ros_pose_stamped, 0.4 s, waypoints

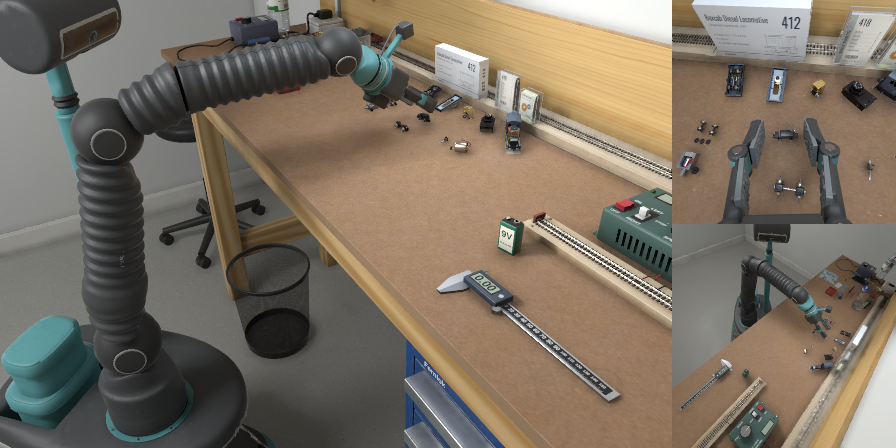R 523 428 943, 46 67 -59, 83 -56 0, 43. Camera 721 -636 1359, -29 79 -54, 95 30 -6
pose: {position: {x: 0.5232, y: 0.4284, z: 0.9433}, orientation: {x: -0.788, y: -0.416, z: -0.402, w: 0.212}}
gripper: {position: 0.0429}

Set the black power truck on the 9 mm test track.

pose: {position: {x: 0.5280, y: 0.4350, z: 0.9278}, orientation: {x: -0.789, y: -0.412, z: -0.403, w: 0.211}}
